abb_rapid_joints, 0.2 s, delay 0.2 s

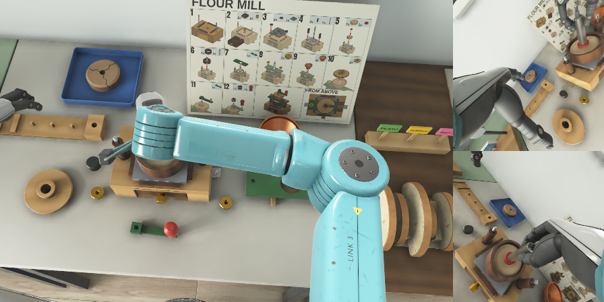R joints 79 15 -82 103 42 -83 72, 475 30 210, 1 2 -100, 97 26 1, 14, tips 16 32 125, 24 62 125, 6 61 125. L joints 70 75 -68 129 61 -64 42, 429 281 232, 0 0 -100, -97 26 0, 96, tips 16 26 115, 21 -120 116, 4 -120 117. Torso joints 407. Base. Camera 119 -123 918, 42 1 -91, 6 -100 2
T_ROB_R: MoveAbsJ [79.2,14.9,-82.5,103.2,41.8,-83.5,72.0], vmax, fine, tool0;
T_ROB_R: g_MoveTo 14.4;
T_ROB_R: Set_thumb [15.8,31.8,124.6];
T_ROB_R: Set_index [23.9,61.7,125.2];
T_ROB_R: Set_middle [6.0,60.7,124.9];
T_ROB_L: MoveAbsJ [69.5,75.3,-67.6,128.9,61.0,-64.2,42.3], vmax, fine, tool0;
T_ROB_L: g_MoveTo 96.0;
T_ROB_L: Set_thumb [15.6,26.5,115.0];
T_ROB_L: Set_index [20.9,-120.1,115.6];
T_ROB_L: Set_middle [4.2,-120.3,116.6];
Set_torso [406.8];
Set_base [0.0,0.0,0.0];

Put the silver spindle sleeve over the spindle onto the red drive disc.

T_ROB_R: MoveAbsJ [79.2,14.9,-82.4,103.0,41.9,-83.5,71.9], vmax, fine, tool0;
T_ROB_R: g_MoveTo 21.8;
T_ROB_R: Set_thumb [15.8,26.7,124.6];
T_ROB_R: Set_index [23.4,66.9,125.4];
T_ROB_R: Set_middle [6.0,66.0,125.1];
T_ROB_L: MoveAbsJ [69.5,75.3,-67.6,129.0,61.0,-64.2,42.3], vmax, fine, tool0;
T_ROB_L: Set_thumb [15.5,26.7,114.8];
T_ROB_L: Set_middle [4.3,-121.2,117.1];
Set_base [-0.1,0.0,0.0];
